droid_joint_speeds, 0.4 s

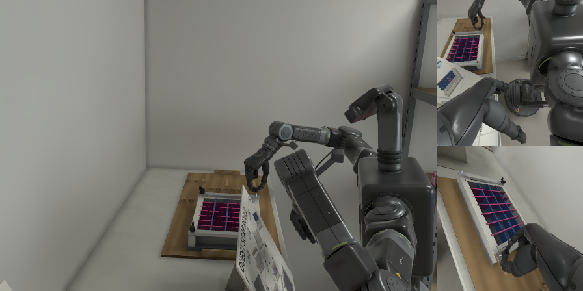R joints 116 77 -96 115 103 -62 -7, 445 -283 108, 1 -1 -100, 71 71 0, 21, tips 15 22 124, 15 71 126, 6 45 65, -10 42 58, -22 41 53. L joints 77 84 -31 131 147 -102 11, 177 262 201, -58 5 -82, -35 89 30, 96, tips 15 12 123, 21 -106 124, 4 -106 125, -13 -107 122, -28 -104 102. Torso joints 210. Base. Camera 201 1240 659, 24 -94 -25, -97 -26 4

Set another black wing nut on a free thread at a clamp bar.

[-0.01, 0.00, 0.00, -0.01, 0.01, 0.00, -0.01, 0.94, 0.000, 0.000, 0.000, 0.000, 0.000, 0.000, 0.000, 0.000, 0.000, 0.000, 0.000, 0.000, 0.000, 0.000, 0.000, 0.00, 0.00, 0.00, 0.00, 0.00, 0.00, 0.00, 0.00, 0.000, 0.000, 0.000, 0.000, 0.000, 0.000, 0.000, 0.000, 0.000, 0.000, 0.000, 0.000, 0.000, 0.000, 0.000, 0.000, 0.000, 0.000, 0.000]
